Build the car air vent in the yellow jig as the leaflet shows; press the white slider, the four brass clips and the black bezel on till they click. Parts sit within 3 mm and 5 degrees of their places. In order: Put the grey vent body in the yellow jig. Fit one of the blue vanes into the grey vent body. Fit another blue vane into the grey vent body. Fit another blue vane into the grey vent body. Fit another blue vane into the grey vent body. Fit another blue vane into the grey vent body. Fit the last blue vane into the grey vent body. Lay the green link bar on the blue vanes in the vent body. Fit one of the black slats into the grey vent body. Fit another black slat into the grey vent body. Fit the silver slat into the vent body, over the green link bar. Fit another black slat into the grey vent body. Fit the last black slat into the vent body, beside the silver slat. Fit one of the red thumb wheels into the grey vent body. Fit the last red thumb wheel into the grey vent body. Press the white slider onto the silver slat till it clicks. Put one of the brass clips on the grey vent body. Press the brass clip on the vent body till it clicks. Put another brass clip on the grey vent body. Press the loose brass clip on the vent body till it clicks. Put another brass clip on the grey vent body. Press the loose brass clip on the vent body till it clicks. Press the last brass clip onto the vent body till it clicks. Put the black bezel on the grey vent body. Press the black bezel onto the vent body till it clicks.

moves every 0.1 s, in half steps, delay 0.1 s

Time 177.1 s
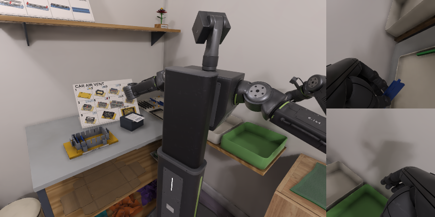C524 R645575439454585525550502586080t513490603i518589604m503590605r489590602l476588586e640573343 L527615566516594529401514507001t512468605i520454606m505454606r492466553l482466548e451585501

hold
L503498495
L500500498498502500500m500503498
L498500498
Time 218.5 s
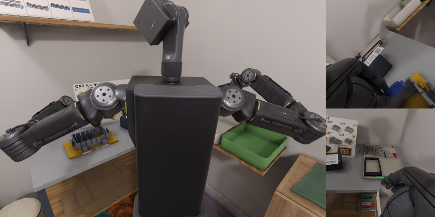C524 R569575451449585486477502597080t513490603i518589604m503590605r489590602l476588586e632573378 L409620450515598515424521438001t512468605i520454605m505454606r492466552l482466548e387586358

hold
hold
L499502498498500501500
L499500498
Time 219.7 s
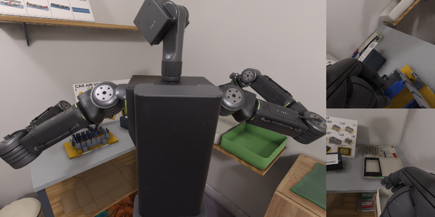C524 R569575451449585486477502597080t513490603i518589604m503590605r489590602l476588586e632573377 L407624446512598515424519437001t512468605i520454605m505454606r492466552l482466548e389587354

L510518508
L514522510
L514524510
L513520508
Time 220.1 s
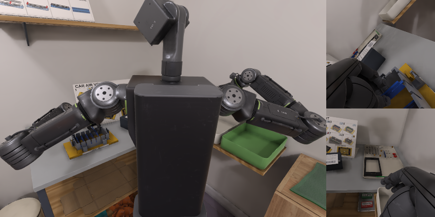C524 R569575451450585486477502597080t513490603i518589604m503590605r489590602l476588586e632573377 L408627447511598517424519438001t512468605i520454605m505454606r492466552l482466548e390588354

L509516506
L505510504
L503512500
L500512497
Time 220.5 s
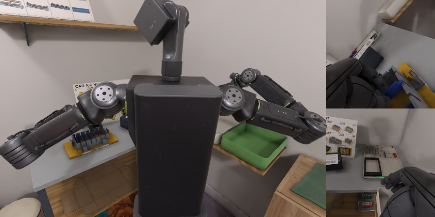C524 R569575451450585486477502597080t513490603i518589604m503590605r489590602l476588586e632573377 L410630449511598517424519438001t512468605i520454605m505454606r492466552l482466548e389588355

L500510497
hold
hold
hold
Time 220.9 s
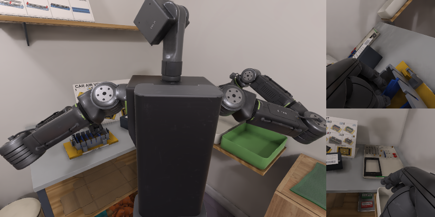C524 R569575451449585486477502597080t513490603i518589604m503590605r489590602l476588586e632573377 L410632449511598517424519438001t512467605i520454605m505454606r492466552l482466548e390589355

L499508498
L500516500t501498499i500502500
L500516500t500499500i500501500m500501500
Lt500501500i500499500m500499500
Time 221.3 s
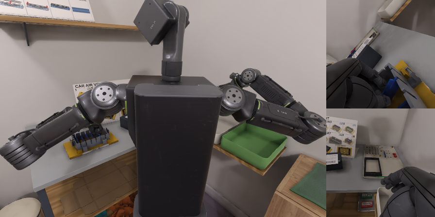C524 R569575451449585486477502597080t513490603i518589604m503590605r489590602l476588586e632573377 L410633449511598517424519438001t512467605i520453605m505454606r492466552l482466548e390589355

Lt500501500m500498500
Lt500502500i500498500m500497500
Lt500503500i500497500m500497500
Lt500504500i500496500m500496500
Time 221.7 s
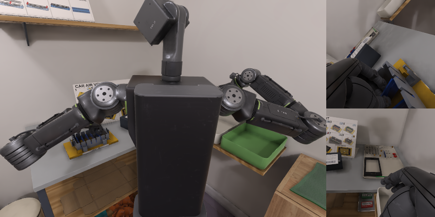C524 R569575451449585486477502597080t513490603i518589604m503590605r489590602l476588586e632573377 L410635449511598517424519438004t512469605i520452606m505452606r492466552l482466548e390590356

Li500498500r500500501l500500501
Li500499500r500500502
hold
hold
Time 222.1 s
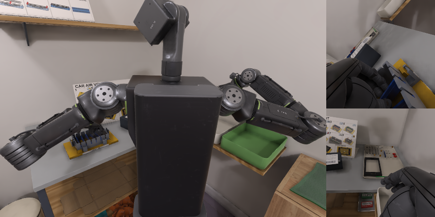C524 R569575451449585486477502597080t513490603i518589604m503590605r489590602l476588586e632573377 L410635449511598517424519438011t512473605i520449606m505448606r492466554l482466549e390590356

Lr500501501l501501501
L499496498
L499476498
L499456498
L500444500e489480498
L502444499
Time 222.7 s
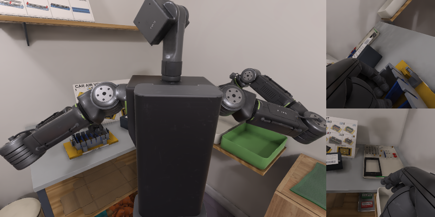C524 R569575451449585486477502597080t513490603i518589604m503590605r489590602l476588586e632573377 L410631449510598517424519438011t512473605i520449605m505448606r492467555l483467550e390589355

L502462499
hold
L500492500
hold
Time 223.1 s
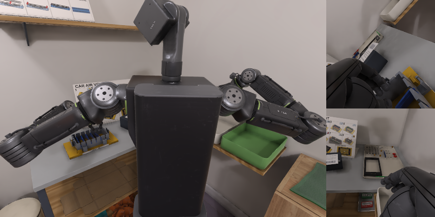C524 R569575451449585486477502597080t513490603i518589604m503590605r489590602l476588586e632573378 L410624449510598517424519438011t512473605i520449605m505448606r492467555l483467550e388587355

hold
hold
L500502500491500491500
L498506501482498485500
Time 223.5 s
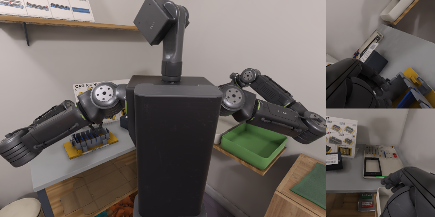C524 R569575451449585486477502597080t513490603i518589604m503590605r489590602l476588586e632573378 L410624449511598517424519438011t512473605i520449605m505448606r492467555l483467550e388586355

L500510503475498478500
L500512503471498476500
L500514503474500477500
L498514501477500482500
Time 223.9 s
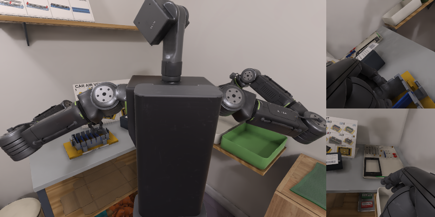C524 R569575451450585486477502597080t513490603i518589604m503590605r489590602l476588586e632573377 L410626449523597503427519434011t512473605i520449605m505448606r492467555l483467550e386585360

L498520501
L500524500494498495500
L502528499e499502506
L502528499
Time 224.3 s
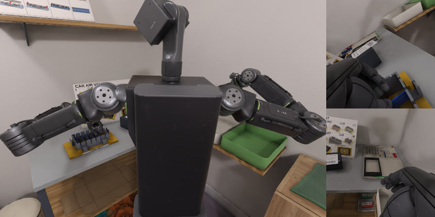C524 R569575451450585486477502597080t513490603i518589604m503590605r489590602l476588586e632573377 L410629449529595495428518433011t512473605i520449605m505448606r492467555l483467550e384584364

L500528497
L499526498
L499518498
hold
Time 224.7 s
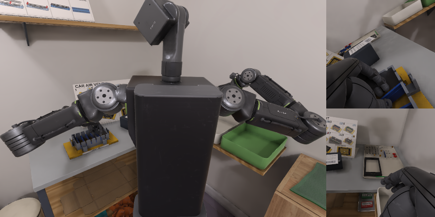C524 R569575451450585486477502597080t513490603i518589604m503590605r489590602l476588586e632573378 L410634449529595495429519432011t512473605i520449605m505448606r492467555l483467550e384585365

L502502499
hold
Lt500496500i500503500m500504500
Lt500494500i500506500m500506500
hold
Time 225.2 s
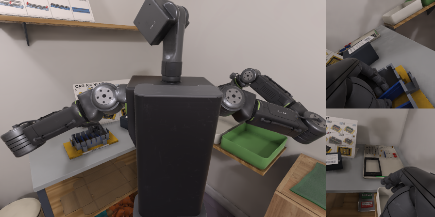C524 R569575451450585486477502597080t513490603i518589604m503590605r489590602l476588586e632573378 L411635449529595495429519432010t512472605i520450606m505449606r492467555l483467550e385585365

Lt500494500i500506500m500506500
Lt501497499i499502499m500502499
Lt501493497i499503498m500503498l500500499
Lt502489496i498504498m499504497r500500497l500500498
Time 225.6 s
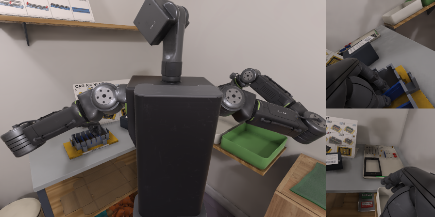C524 R569575451450585486477502597080t513490603i518589604m503590605r489590602l476588586e632573378 L411635449529596495429519432001t512468605i521455606m506454606r492467555l483467550e385585365

Lt501490496
Lm499505498l501500498
Lt501491497i499505498m500505498r500500498l501500498
Lr500500498
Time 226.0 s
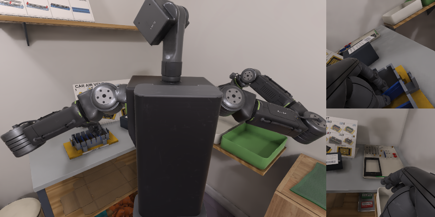C524 R569575451450585486477502597080t513490603i518589604m503590605r489590602l476588586e632573378 L411635449529595495429519432000t512467604i519455606m505454605r492467552l483467548e385585365

L499492498t501493498i500504498m500504498r500500498l500500498
L499482498t501494498i500503499m500503499r499499498
L502472499t501495499m500502499l500499499
L502466499i499502500l500499500
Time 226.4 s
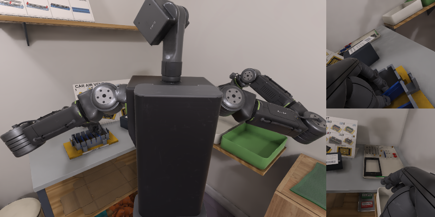C524 R569575451450585486477502597080t513490603i518589604m503590605r489590602l476588586e632573378 L410634449529596495429519432000t512467604i520455605m505455605r492467550l483467546e385585365

L502464499t500496499r500499501
L499464498m500502499l500500501
L499464498i500502499r500500502
L499466498t500496499m500501499l500500501
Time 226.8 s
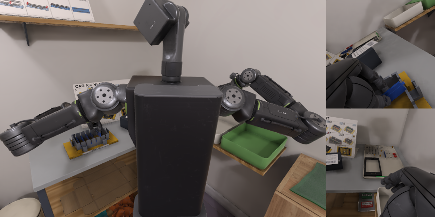C524 R569575451449585486477502597080t513490603i518589604m503590605r489590602l476588586e632573378 L410628449529596496429519432001t512468605i520455606m506454606r492465550l482466546e384584364

L502466499l500500501
L502466499t500497499r500500501e496488501
L502472499e496488501
Li500501500r500500501
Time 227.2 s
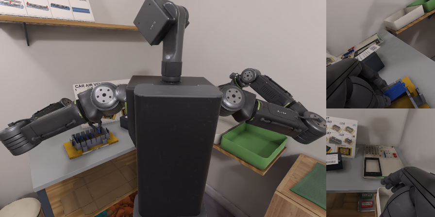C524 R569575451450585486477502597080t513490603i518589604m503590605r489590602l476588586e632573378 L410622449529596495429519432001t512468605i520455606m506454605r492466552l482466547e384582364

L500492497l500500501
hold
Lt501497499
hold
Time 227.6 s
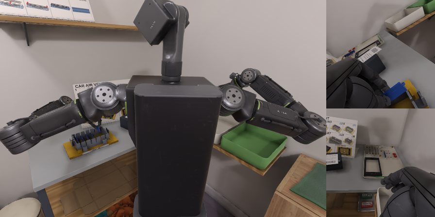C524 R569575451449585486477502597080t513490603i518589604m503590605r489590602l476588586e632573378 L410620449529596495429519432001t512468605i520454606m506454605r492466553l482466548e383581364

L499500498
L497504495506500505500
L493510493512498511500
L490514490518498515500
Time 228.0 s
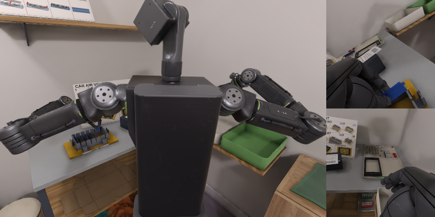C524 R569575451450585486477502597080t513490603i518589604m503590605r489590602l476588586e632573378 L410621449529596496429519433001t512468605i521454606m506454605r492466553l482466548e383581363

L489516488519496516500
L491516487519496516500
L491516487515498514500
L494510492511498509500
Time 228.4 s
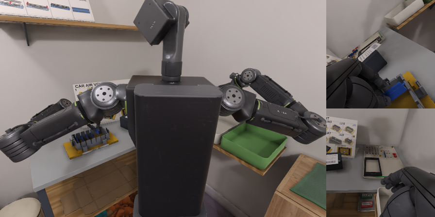C524 R569575451449585486477502597080t513490603i518589604m503590605r489590602l476588586e632573378 L408623447520598507428519433001t512468605i521454606m506454605r492466553l482466548e387585358

hold
hold
hold
L500500500501502502500
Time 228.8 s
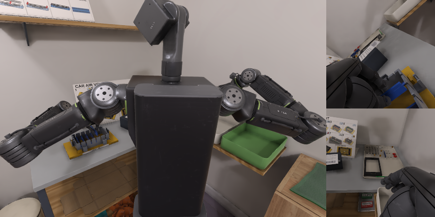C524 R569575451450585486477502597080t513490603i518589604m503590605r489590602l476588586e632573378 L407625447516598511428520433001t512468605i521454606m506454605r492466553l482466548e389587355

L503502500
L504504502
L506508505
L510516508
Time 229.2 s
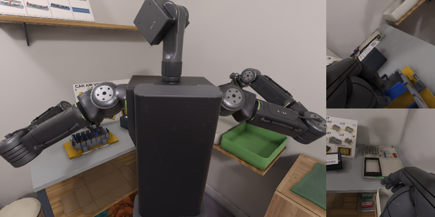C524 R569575451450585486477502597080t513490603i518589604m503590605r489590602l476588586e632573378 L408625447515598512427519434001t512468605i521454606m506454605r492466553l482466548e389587355

L514524510
L514524510
L511522509
L509516506
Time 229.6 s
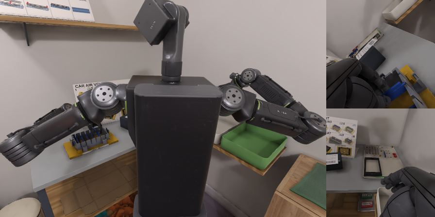C524 R569575451450585486477502597080t513490603i518589604m503590605r489590602l476588586e632573378 L410629449516598512427519434001t512468605i521454606m506454605r492466553l482466548e388588357

L507510503
L503510500
L500512497
L500510497
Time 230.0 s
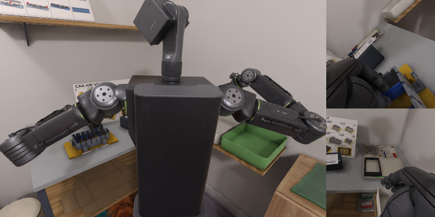C524 R569575451450585486477502597080t513490603i518589604m503590605r489590602l476588586e632573378 L410631450515598512427519434001t512468605i520455606m506454605r492466553l482466548e388588358

hold
hold
L500500500
hold
hold
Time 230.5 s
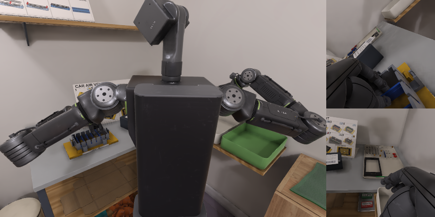C524 R569575451449585486477502597080t513490603i518589604m503590605r489590602l476588586e632573378 L411632449516598512427519434001t512468605i520455606m506454605r492466553l482466548e389588358

L500510500e497496502
L500520500t500497499m500501500
L499520498t500499500m500501500
Lt500501500i500499500m500499500
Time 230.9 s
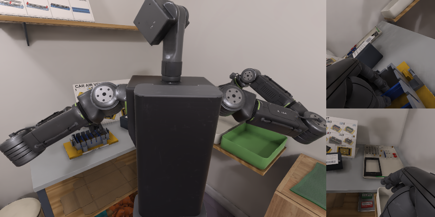C524 R569575451449585486477502597080t513490603i518589604m503590605r489590602l476588586e632573378 L410634450516598512427519434002t512469605i520455606m506454605r492466553l482466548e388588358

Lt500502500i500498500m500498500
Lt500502500i500497500m500497500
L502498499t500503500i500497500m500497500
Li500495500m500497500r500500501l500500501
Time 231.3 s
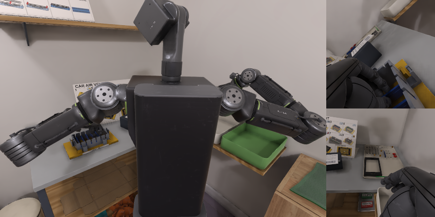C524 R569575451449585486477502597080t513490603i518589604m503590605r489590602l476588586e632573378 L410635449516598512427519434006t512471605i520453606m506452605r492466553l482466548e388588358

Lr500500502
hold
Li500499500
Lr500500501l501500501
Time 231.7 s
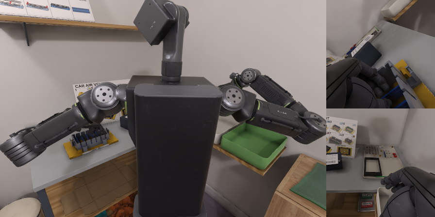C524 R569575451449585486477502597080t513490603i518589604m503590605r489590602l476588586e632573378 L410635450516598512427519434011t512472605i520448606m506449605r492466555l482467549e388588358

hold
L500496500
L500476500l500501501
L499456498
L500444497
L500444497
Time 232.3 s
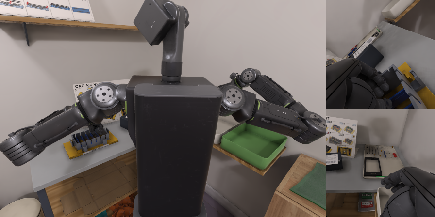C524 R569575451449585486477502597080t513490603i518589604m503590605r489590602l476588586e632573378 L410630449516598512427519434011t512472605i520448606m506449605r492466555l482467550e388587358

L502462499
L500480500
hold
hold
